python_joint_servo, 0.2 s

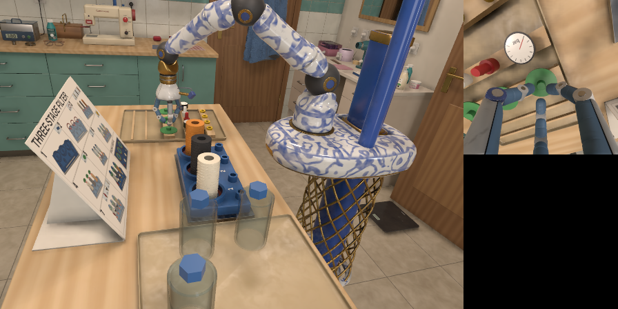R joints 1 50 -34 88 32 53 -78, 541 -213 65, 0 0 -100, 85 53 0, 22, tips 0 -20 145, 16 9 144, -16 9 144. Torso joints 590. Base. Camera 649 897 552, -28 -83 -49, -96 27 9
arm.servo_j([0.022, 0.865, -0.599, 1.529, 0.563, 0.924, -1.360])
arm.gripper.move(0.022)
arm.move_thumb(0.000, -0.020, 0.145)
arm.move_index(0.016, 0.009, 0.144)
arm.move_middle(-0.016, 0.009, 0.144)
torso.move(0.590)
base.move(0.000, 0.000, 0.000)

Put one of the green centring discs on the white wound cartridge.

arm.servo_j([0.022, 0.871, -0.595, 1.529, 0.567, 0.916, -1.359])
arm.gripper.move(0.030)
arm.move_thumb(0.000, -0.023, 0.146)
arm.move_index(0.020, 0.012, 0.146)
arm.move_middle(-0.020, 0.011, 0.146)
